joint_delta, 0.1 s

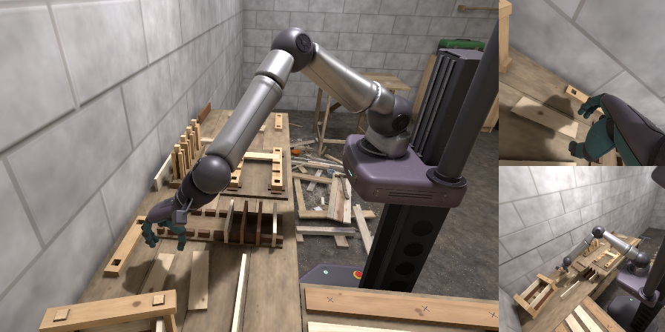R joints -16 60 35 76 95 -50 -83, 619 328 75, 1 -1 -100, 99 -14 1, 52, tips 15 13 124, 23 80 126, 6 80 125, -10 40 66, -21 39 59. Torso joints 718. Base. Camera 393 834 606, 6 -86 -51, -100 -9 3

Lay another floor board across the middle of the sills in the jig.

R467567507410485531427501t500499500i500500500m500500500r500500500l501500500 B500500500
